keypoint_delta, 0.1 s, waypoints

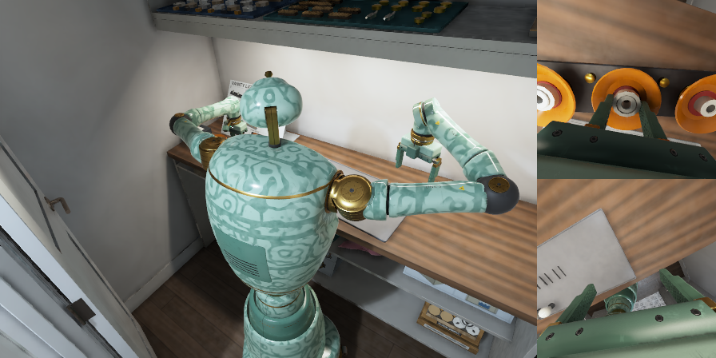R 405 685 823, -1 100 -2, 56 -1 -83, 110. L -242 858 1367, -1 100 0, -80 0 60, 45. Base. Camera 1772, -7 63 78, 99 10 0

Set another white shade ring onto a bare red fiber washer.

R500500501 L497501501514501521495498476 B500500501
